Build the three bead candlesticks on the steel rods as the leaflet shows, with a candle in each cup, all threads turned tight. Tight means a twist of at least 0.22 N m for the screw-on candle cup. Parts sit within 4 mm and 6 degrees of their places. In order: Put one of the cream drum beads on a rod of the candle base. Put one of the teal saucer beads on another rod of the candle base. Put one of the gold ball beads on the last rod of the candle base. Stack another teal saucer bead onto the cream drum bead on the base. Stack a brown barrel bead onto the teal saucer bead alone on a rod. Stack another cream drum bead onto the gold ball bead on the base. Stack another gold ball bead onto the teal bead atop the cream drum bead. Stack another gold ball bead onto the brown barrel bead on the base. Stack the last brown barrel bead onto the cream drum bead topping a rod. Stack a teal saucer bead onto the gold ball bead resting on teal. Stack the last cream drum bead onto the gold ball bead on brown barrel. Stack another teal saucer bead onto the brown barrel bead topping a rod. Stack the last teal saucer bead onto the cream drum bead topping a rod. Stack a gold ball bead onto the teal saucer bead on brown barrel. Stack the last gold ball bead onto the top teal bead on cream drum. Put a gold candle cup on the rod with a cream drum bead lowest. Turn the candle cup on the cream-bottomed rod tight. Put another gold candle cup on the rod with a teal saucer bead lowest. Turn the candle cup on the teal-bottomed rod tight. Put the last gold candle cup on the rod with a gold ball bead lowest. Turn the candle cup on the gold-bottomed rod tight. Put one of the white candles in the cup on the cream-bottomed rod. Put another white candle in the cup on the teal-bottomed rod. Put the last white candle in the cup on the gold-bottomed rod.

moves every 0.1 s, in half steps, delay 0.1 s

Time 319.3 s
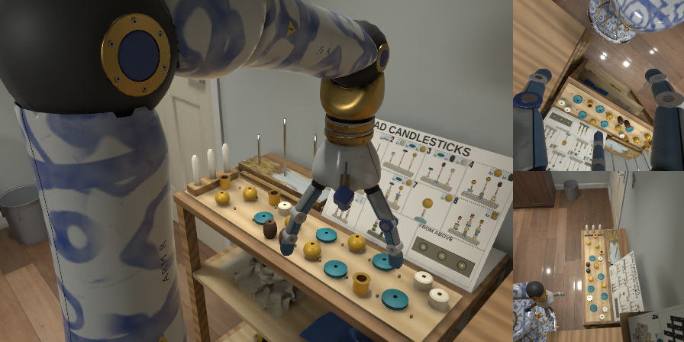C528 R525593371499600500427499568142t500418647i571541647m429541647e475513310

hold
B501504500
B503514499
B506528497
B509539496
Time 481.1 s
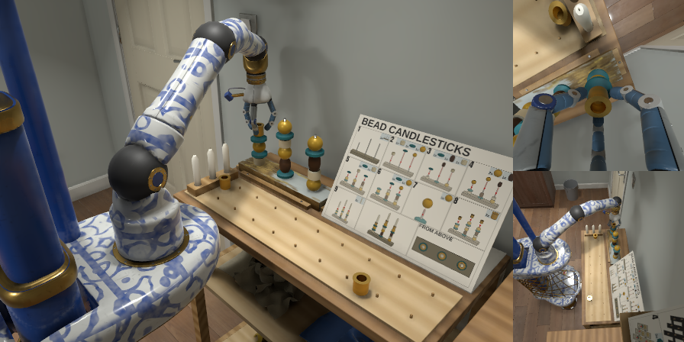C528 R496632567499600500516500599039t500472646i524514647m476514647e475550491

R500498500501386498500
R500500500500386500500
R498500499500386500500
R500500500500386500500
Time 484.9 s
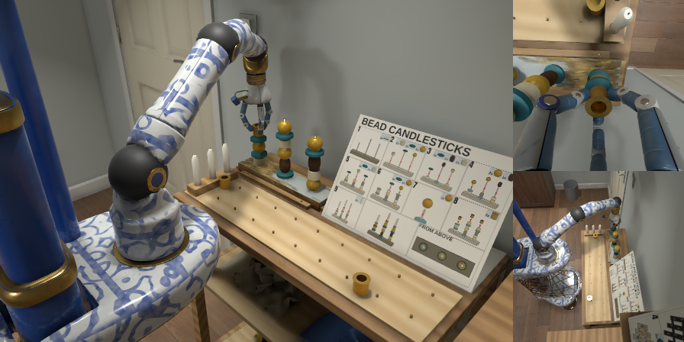C528 R495633567499600500486500599028t500478646i520511646m481511646e476550490

R500498500500614500500
R498498499500614500500
R498498499500614500500
R500498500500614500500e487498505
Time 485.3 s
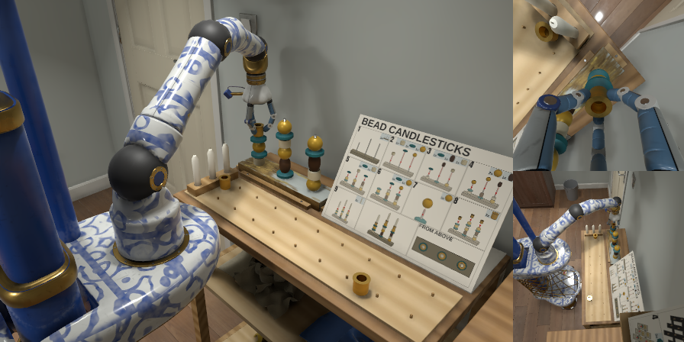C528 R495633567499600500563501578028t500478646i519512646m481511646e472549492

R500498500500614500500
R500498500502614501500
R500498500500614500500
R500498500500614500500t500514494m519490490
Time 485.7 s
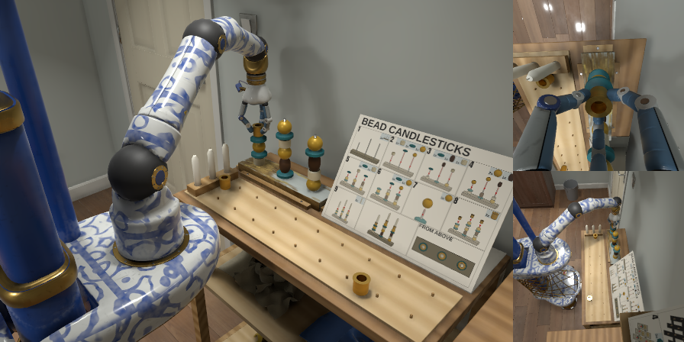C528 R495633567499600500600501506028t500478646i520511646m481511646e468549493

R500498500501612498500
R500498500501612498500
R500498500500614500500
R500498500500614500500
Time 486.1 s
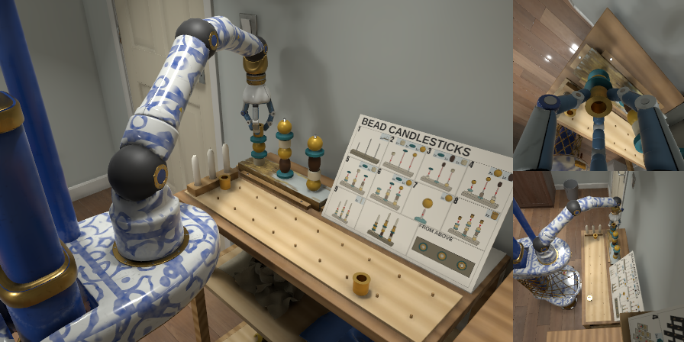C528 R495633567499600500565500424028t500478646i520511646m481511646e463549496

R500498500500614500500t500511496i486492493m515492493
R500498500500614500500t500504499i495497498m505497498
R500498500500598500500t500499500i500501500m499500500
R500498500501522498500t500499500i501501500
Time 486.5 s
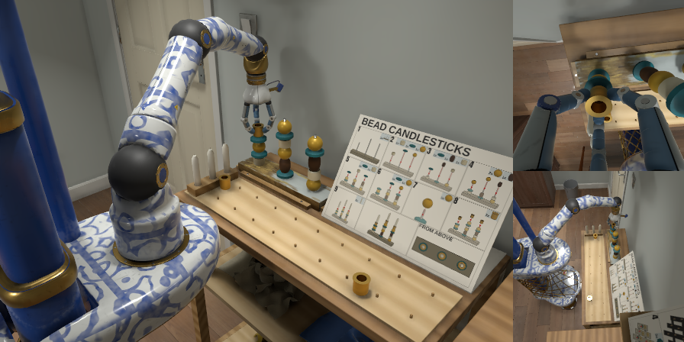C528 R495633567499600500500500400030t500477647i521512646m481512646e460549497

R501500498498440499500t500498500i501501500m499501500
R501500498500396500500t500498500i502501500m498501500
R500500500500386500500t500497500m498502500
R500498500500384500500t500498499
